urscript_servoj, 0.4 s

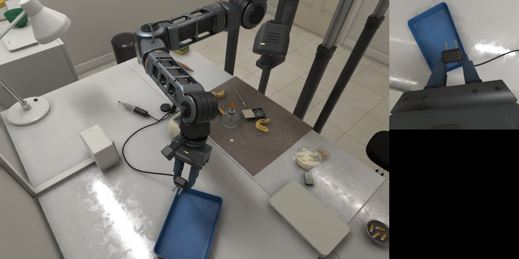R joints 10 89 -86 91 71 -84 -119, 873 341 156, 32 11 -94, 35 -94 1, 35. Torso joints 234. Camera 1088 649 782, -42 -52 -75, -78 63 0
servoj([0.1741, 1.5462, -1.5076, 1.5952, 1.2430, -1.4715, -2.0722])
rq_move(160)
set_torso([0.234])

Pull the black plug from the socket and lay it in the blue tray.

servoj([0.0588, 1.4382, -1.5562, 1.4096, 1.2384, -1.4196, -2.2081])
rq_move(255)
